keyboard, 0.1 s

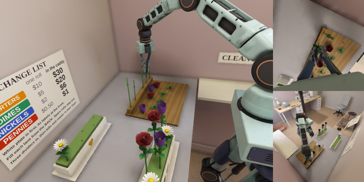R 24 467 977, -2 100 6, 95 0 31, 10. Base. Camera 615, -4 54 84, 100 8 0

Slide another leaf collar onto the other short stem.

> f3 x10
